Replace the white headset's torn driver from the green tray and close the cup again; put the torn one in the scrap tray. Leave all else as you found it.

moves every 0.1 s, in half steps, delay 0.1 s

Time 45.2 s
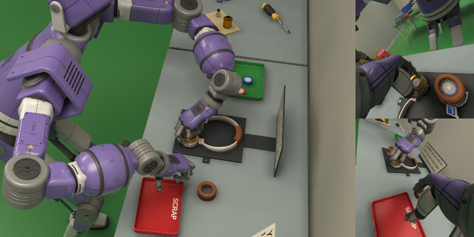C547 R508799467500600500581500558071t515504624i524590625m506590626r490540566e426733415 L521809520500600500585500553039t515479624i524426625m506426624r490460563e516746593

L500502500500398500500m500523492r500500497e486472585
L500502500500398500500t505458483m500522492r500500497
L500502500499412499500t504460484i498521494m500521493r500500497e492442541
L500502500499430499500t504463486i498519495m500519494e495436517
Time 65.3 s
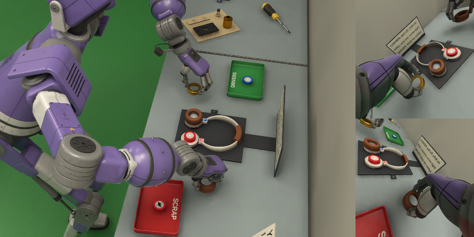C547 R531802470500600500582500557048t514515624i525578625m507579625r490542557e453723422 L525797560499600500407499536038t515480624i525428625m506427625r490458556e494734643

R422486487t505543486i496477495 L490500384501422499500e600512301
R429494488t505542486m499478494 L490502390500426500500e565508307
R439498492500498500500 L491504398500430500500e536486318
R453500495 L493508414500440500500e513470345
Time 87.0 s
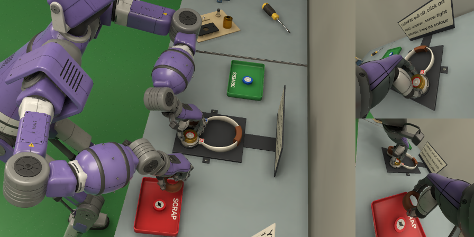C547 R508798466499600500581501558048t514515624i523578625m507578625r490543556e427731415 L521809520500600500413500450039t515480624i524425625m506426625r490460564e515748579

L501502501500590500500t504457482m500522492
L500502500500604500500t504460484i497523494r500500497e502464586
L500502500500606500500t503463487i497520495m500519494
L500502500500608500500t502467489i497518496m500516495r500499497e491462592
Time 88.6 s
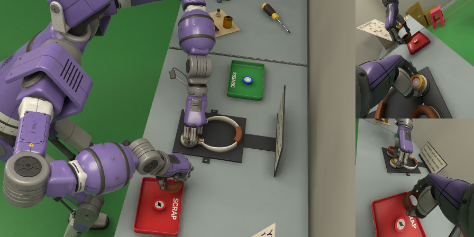C547 R508798466499600500581501558048t515515624i525578625m506578625r490543556e427732415 L521809520501600500510500599039t515480624i525426625m506427625r489456555e514730610

L499502501500580500500
L499502501500600500500
L500502500500608500500t503469490i498516496m501515495
L499502499500608500500
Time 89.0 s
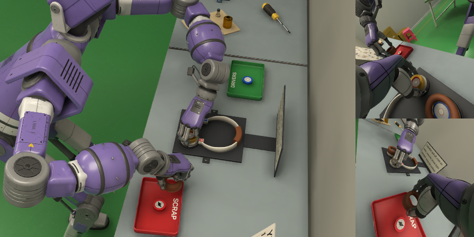C547 R508798466499600500581501558048t515515624i525578625m506578625r490543556e427732415 L521809520500600500559500580039t515480624i524426625m505427625r489456555e515744605

L499502499501606499500e508504395
L499502501501608499500
L499500501501608499500e498486394
L499500501503602500500
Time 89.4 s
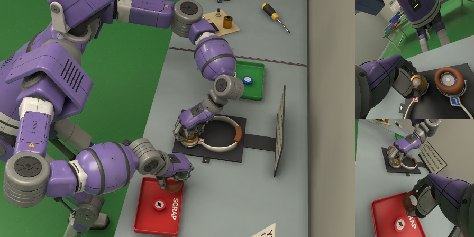C547 R508798466499600500581501558048t515515624i525578625m506578625r490543556e427731415 L521809520500600499598500518039t515480624i525427625m507427625r489456555e516746585

L500500500503586497500t503467490e490486425
L499500501501562499500
Rt503542486i496477495m501479493 L500500503501534499500
L501500501501512499500
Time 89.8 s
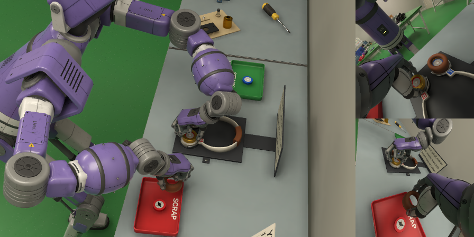C547 R508798466499600500581501558048t515515624i525578625m506578625r490543556e427731415 L521809520500600499591500459039t515481624i525427625m507427625r489456555e514744570

hold
Lt502468490m499514495
Rt504543485i498477495
hold
hold
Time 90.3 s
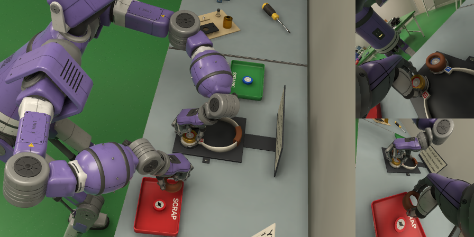C547 R508798466499600500581501558048t515515624i523578625m507578625r490543556e427731415 L521809520500600500589500454039t515481624i525427625m506427625r489456555e514744569

L501500501
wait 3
Lt501479495i498510498m501509497
Lt500495500i500502500m500502500
Lt500501500i500499500m500499500
L499500501500498500500t500501500i500499500m500499500
L500498500t500501500i500498500m500498500
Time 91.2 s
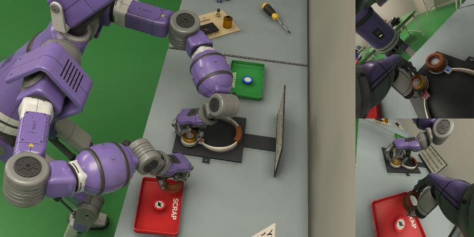C547 R508798466499600500581501558048t515515624i524578625m507578625r490543556e427731415 L521809520500600500589500455043t515483625i525425625m505425625r489456555e514744570

L500494500500496500500t500502500i500498500m500498500
L500492500500476500500t501506500i500495500m500494500r500501502
L499490499500448500500t501504500m500496500r501503506e508496535
L500492500500420500500t500502500i499498500m501498500r501503506e511496562
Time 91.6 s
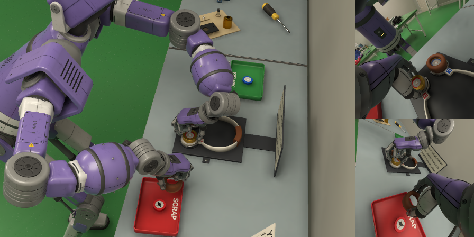C547 R508798466499600500581501558048t515515624i524578625m507578625r490543556e427731415 L521808520500600500594500465051t515486625i525421625m506421625r489457556e515744573

L500492500500402500500t500499500r500502507e511498582
L499496501499396501500r500501505e506500599
L500498500499392501500
L501498501500392500500r500500502e494492604
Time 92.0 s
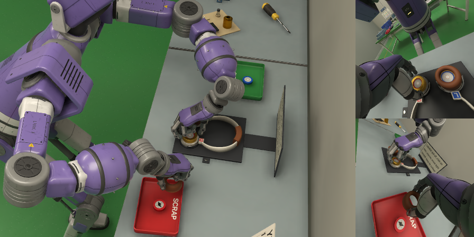C547 R508798466499600500581501558048t515515624i524578625m507578625r490543556e427731415 L521807520500600500595499532052t515487625i524420625m506420625r490460565e516743591

L500500500500390500500
L500500500497390500500e486468588
L500500500497396500500
L500498500499414499500e490434537
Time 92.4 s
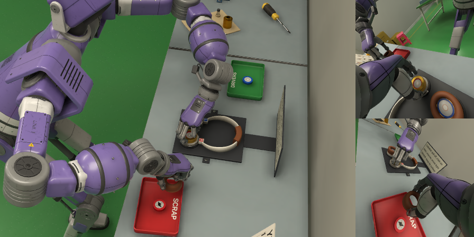C547 R508798466499600500581501558048t515515624i524578625m507578625r490543556e427731415 L521807520500600501554499584052t515486625i524420625m506420625r490460566e515740606

L499498499499436499500
L500500500499446501500e497430494
L499502501499448501500e496444493
L496500502500446500500e497486506
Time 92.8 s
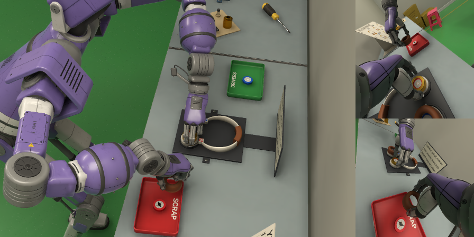C547 R508798466499600500581501558048t515515624i524578625m507578625r490543556e427732415 L521807520500600501505499600052t515486625i524420625m506420625r490460566e513727610

Re500504497 L496500499500446500500e499534521
L501498499500442500500e498568531
L504500498500440500500e498576523
L503504500500434500500
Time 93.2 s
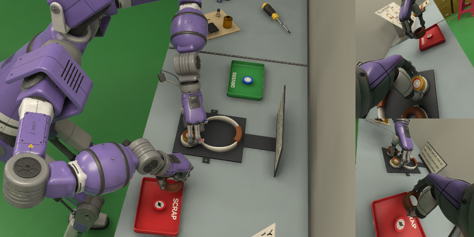C547 R508798466499600500581501558048t515515624i524578625m507578625r490543556e427732415 L520807520500600501467499594052t515486625i524420625m506420625r490460566e513731613

L503506500499434499500
L501510499499450499500
L501512499499470499500
L500508500500488500500
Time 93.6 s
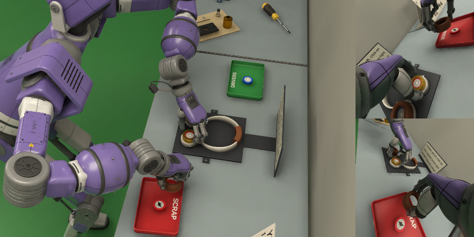C547 R508798466499600500581501558048t515515624i524578625m507578625r490543556e427731415 L521808520500600500430500571052t515486625i524420625m506420625r490460566e513743611

hold
hold
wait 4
L499500499
hold
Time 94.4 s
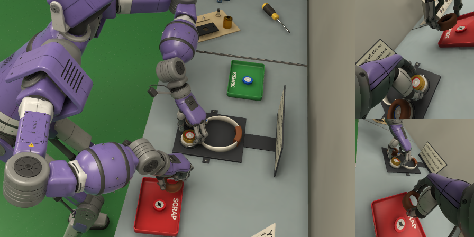C547 R508798466499600500581501558048t515515624i524578625m507578625r490543556e427731415 L521809520500600500427500569052t515486625i524420625m506420625r490460566e513743611

hold
Lt500499500m500501500
Lt500494500i500506500m500506500
L503502500t500488500i500512500m500512500
Lt500488500i500512500m500512500
L500500500500504500500t500493499i500502500m500503499
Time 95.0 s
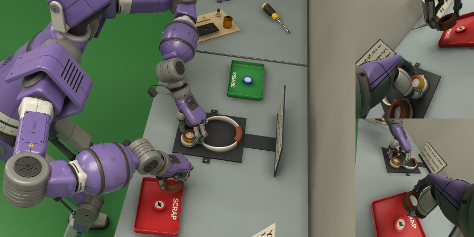C547 R508798466499600500581501558048t515515624i524578625m507578625r490543556e427731415 L521809520500600500427500569042t515483625i524427626m507426626r490460566e513743610

L500502500500526500500t502474493i498508498m499509496r500499498
L499504501500552500500t504458484i498517495m499517492r500500497e495476520
L500504503500574500500t504458484i498519494m499519492r500500497
L499506501501584501500i498520494m500520492r500500497e501434499
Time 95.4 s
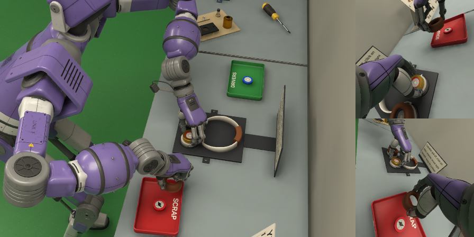C547 R508798466499600500581501558048t515515624i524578625m507578625r490543556e427732415 L521809520500600500452500588039t517479624i524426625m505425625r490460563e513739613

L500504500500580500500t502459483i497521494m500522492r500500497
L503504500500566500500m500522492r500500497
L504504498500558500500r500499497e504510490
L504506498500560500500e502556504
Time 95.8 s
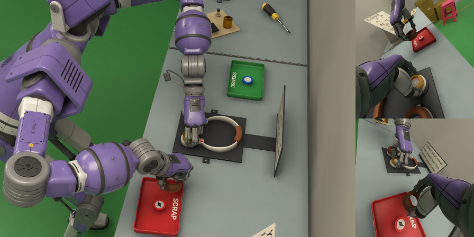C547 R508798466499600500581501558048t515515624i524578625m507578625r490543556e427732415 L521809520500600501500499600038t517479624i524427625m505426625r490459559e513731611

L501506501499568501500r500499497
L500506500499568501500
L500508497499560501500
L500508497500548500500r500499499
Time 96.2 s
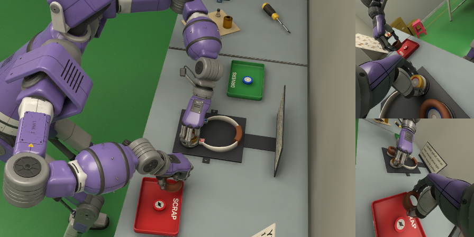C547 R508798466499600500581501558048t515515624i524578625m507578625r490543556e427732415 L521810520500600500542500591038t517479624i524427625m505426625r490458557e514742609

L499508499500542500500
L499508499500534500500
L499508499501528501500e505506474
L500508497501524501500
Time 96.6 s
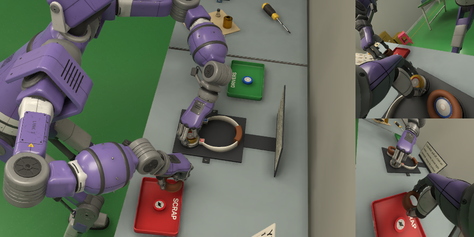C547 R508798466499600500581501558048t515515624i524578625m507578625r490543556e427732415 L521810520500600499561500579038t517479624i524427625m505426625r490457556e515745605

L500508497501524501500t500459483
L499508499500522500500
Rt505543485m498479493 L499508499500522500500
L497508497500524500500
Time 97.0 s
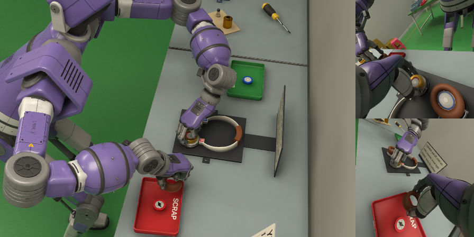C547 R508798466499600500581501558048t515515624i524578625m507578625r490543556e427732415 L521810520500600500573500568038t517479624i524427625m505426625r490457556e515745601

L497508497501524501500
L497508497501522501500
L497508497500522500500
L497508497500520500500
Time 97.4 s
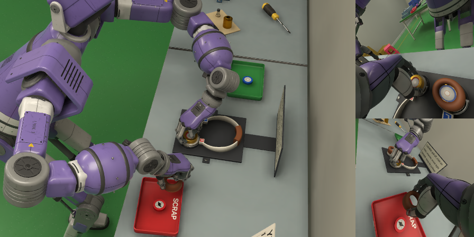C547 R508798466499600500581501558048t515515624i523578625m505578625r490543556e427732415 L521810520500600500584500555038t517479624i524427625m505426625r490457556e516747596

L497508497500516500500t498458483m501520493
L497508497501512501500
L497508497501510501500
L497508497501508501500e501498487
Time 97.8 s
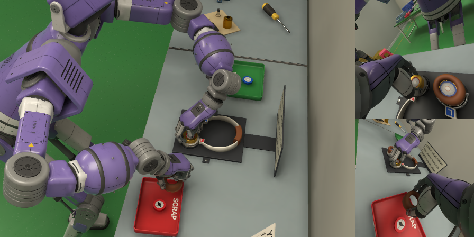C547 R508798466499600500581501558048t515515624i523578625m505578625r490543556e427732415 L521810520500600500587500548038t518480624i524427625m505426625r490457556e516747594

L497508497500508500500
L497508497500510500500
Rt503544485m501478493 L497508497500510500500
L497508497501510501500t496458483
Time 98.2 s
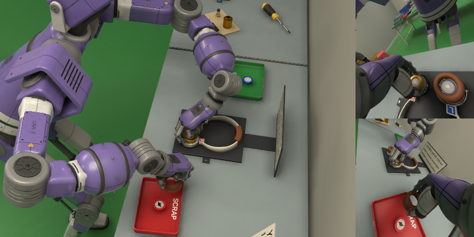C547 R508798466499600500581501558048t515515624i523578625m505578625r490543556e427732415 L521810520500600500590500544038t518480624i524427625m506426625r490457556e516746592

L497508497501510501500
L497508497500510500500
L497508497500510500500
L497508497500510500500
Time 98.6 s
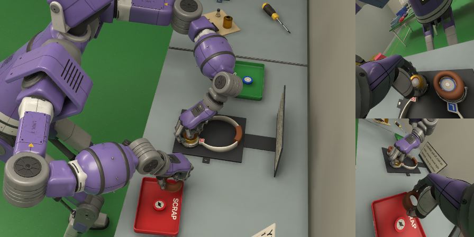C547 R508798466499600500581501558048t515515624i524578625m506578625r490543556e427732415 L521810520500600500592500540038t517480624i524427625m506426625r490457556e516746591

Rt504543486 L497508497501510501500
L497508497501510501500
L497508497500510500500
L497508497500510500500t495458483
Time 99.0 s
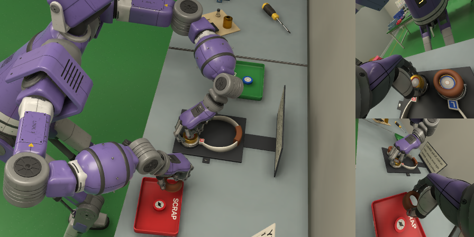C547 R508798466499600500581501558048t515515624i524578625m506578625r490543556e427732415 L521810520500600500594500535038t517480624i524427625m506426625r490457556e516746589

L497508497500510500500
L501500499500498500500
hold
hold
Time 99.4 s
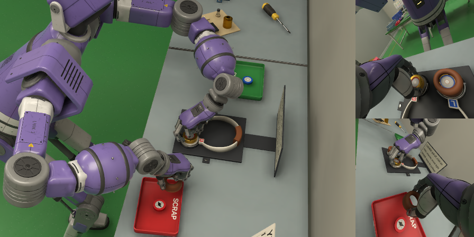C547 R508798466499600500581501558048t515515624i524578625m506578625r490543556e427732415 L521809520500600500594500534038t516479624i524427625m506426625r490457556e516747589

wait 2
L499504499
L497506497500504500500
L497508497501508501500
L497508497501512501500t495459483
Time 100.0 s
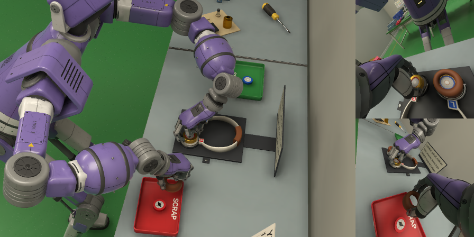C547 R508798466499600500581501558048t515515624i524578625m506578625r490543556e427732415 L521810520500600499594500534038t516479624i524427625m506426625r490457556e516747590

L497508497500514500500
L497508497501514499500
hold
hold
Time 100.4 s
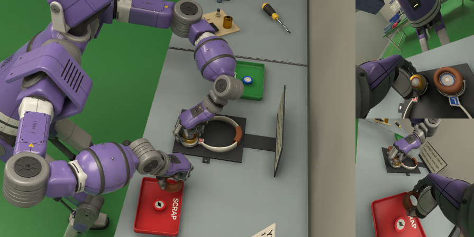C547 R508798466499600500581501558048t515515624i524578625m506578625r490543556e427732415 L521810520500600500596500527038t511480624i524427625m506427624r490457556e516747587

hold
L499508499500504500500
L498508496
L498508496500506500500t502459484m501519494
L498508496501508499500
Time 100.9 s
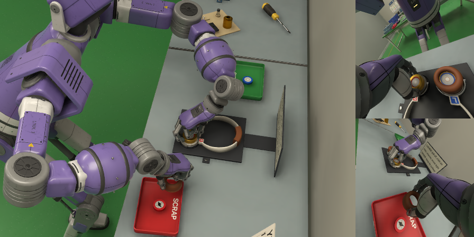C547 R508798467499600500581501558048t515515624i524578625m506578625r490543556e427732415 L521810520500600499597500526038t511480624i524427625m506427624r490457556e516747587

L498508496501510499500
Rm500479494 L499508499501510499500
hold
hold
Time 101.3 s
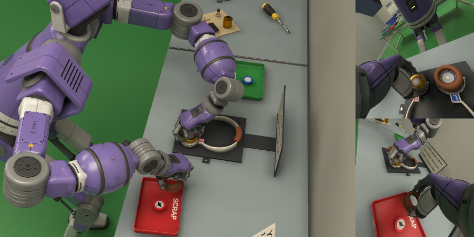C547 R508798466499600500581501558048t515515624i524578625m507579625r490543556e427732415 L521810520500600499597500522039t513480624i524426625m507427624r490457556e516747586

L499508499501492501500t501458483i497521494m500518494
L499508499501480501500
L499508499500474500500e501498523
L499508499500474500500
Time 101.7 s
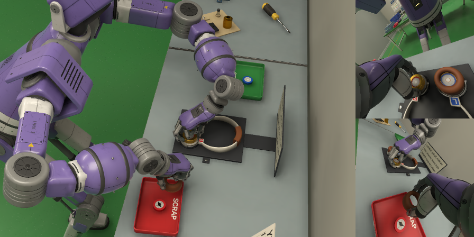C547 R508798466499600500581501558048t515515624i524578625m507579625r490543556e427732415 L521810520500600500595500531038t511480624i525427625m508427624r490457556e516748587

Lt506459484i496521494
L500506497501494499500
Lt510459484m498519494
hold
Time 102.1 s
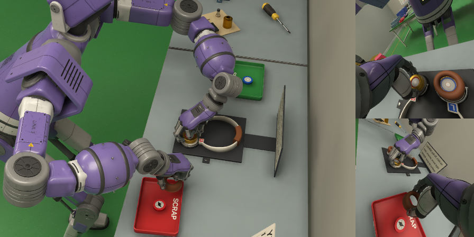C547 R508798466499600500581501558048t515515624i524578625m507579625r490543556e427732415 L521810520500600500592500540038t508479623i525427625m508426624r490457556e516747591

Lt508468490i497516496m499515496
L498504496t502488498i499505499m500505499
L498502496500498500500t499500500i500499500m501500500
L500502497t499501500m501499500
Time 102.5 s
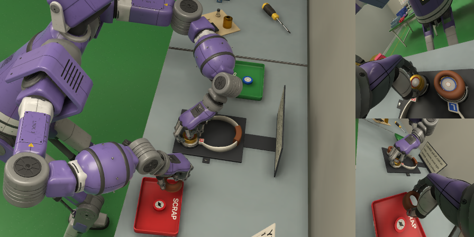C547 R508798466499600500581501558048t515515624i524578625m507579625r490543556e427732415 L521810520500600500592500540040t509481624i525427625m507426625r490457556e516747591

R500500500500498500500 Lt499501499i500498500m501498500
L500502500501498499500t499501499i500498500m500497500
Lt501505500i500494500m500494500r500501501
L500500500t504509500i499492500m499492500r500501505
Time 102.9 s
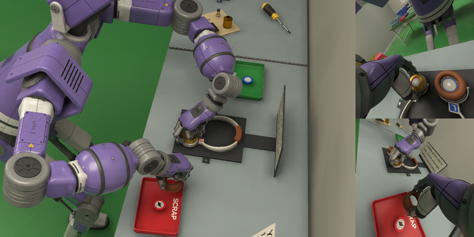C547 R508798466499600500581501559048t515515624i524578625m507579625r490543556e427732415 L521810519500600500591500541045t508483623i525424625m508423625r490457556e516747591

R501500501 L500496500t506507501i499495500m499495500r500502506
R503494514 L500484500t505502501m498499501r500502506
R507490528500504500500 L500470500500496500500r500501505
R513490550500510500500 L500452500500478500500m499501500
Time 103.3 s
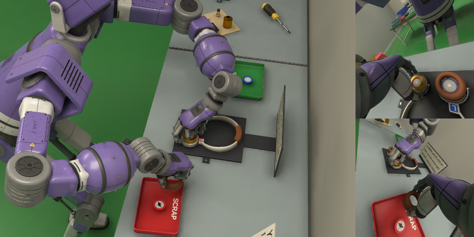C547 R508797469499600500581501558048t515515624i524578625m507579625r490543556e429730416 L521807519500600500591500542057t514490624i524418625m506418626r490460564e516745592

R518494572500516500500 L500436503500458500500t501499500r500500502e499460548
R522496591500522500500 L503420514500438500500r500500501e493448575
R526498604500526500500e610470534 L504418531499428501500e484444597
R528500611500530500500e622480548 L509438561499422501500e469452616
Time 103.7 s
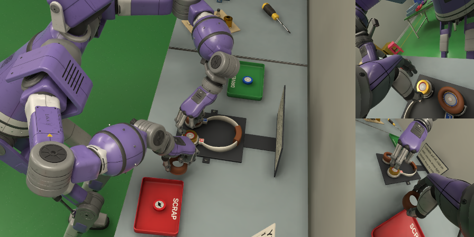C547 R512796483499600499588501548048t515515624i524578625m507579625r490543556e441725418 L521794521501600500572499569056t515489624i524418625m506418625r490460566e516739600

R528500611501530499500e624488561 L513466589499420501500e452464631
R527498609501528499500e621492572 L517484606500418500500e438472634
R523502598501526499500 L517496606499420501500e427478623
R520508584501522499500 L517498606500420503500
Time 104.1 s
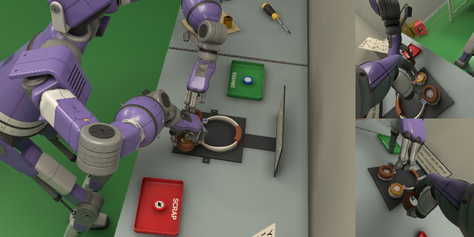C547 R518796506499600499595501530048t515515624i524578625m507579625r490543556e466721430 L524787539501600500524500597056t515489624i524418625m506418625r490460566e507730626

R517516567503518500500 L516500603500422503500
R512520546501512499500 L515500596501428501500
R507524528500508500500 L513500586500434500500
R503520514 L513500577500440500500
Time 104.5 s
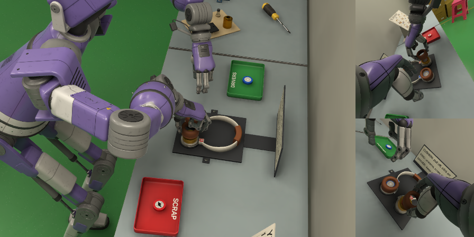C547 R521800518499600500598501519048t515515624i524578625m507579625r490543556e481723443 L528787559500600500471500596056t515489624i524418625m506418625r490460566e491728646

R502508504 L511500565500450500500
L507502551501468501500
L506500538501484501500
L504500523503494500500
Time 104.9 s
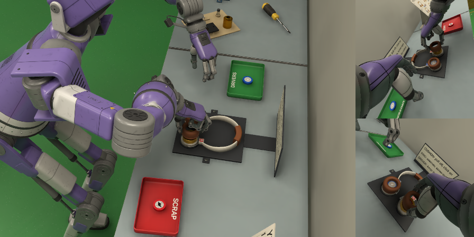C547 R521801519499600500598501518048t515515624i524578625m507579625r490543556e484725445 L530787572500600500444500583056t515489624i524418625m506418625r490460566e479731655

hold
L500500500500500500500
L500500500
hold
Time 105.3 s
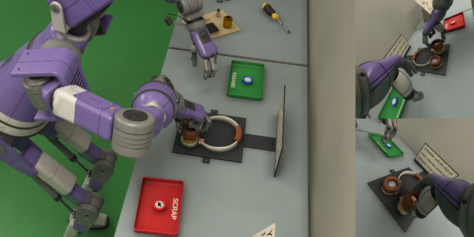C547 R521801519499600500598501518048t515515624i524578625m507579625r490543556e484725445 L530787574500600500443500582056t515489624i524418625m506418625r490460566e477731656

hold
R500504500
R500510500
R500514500
R499512501
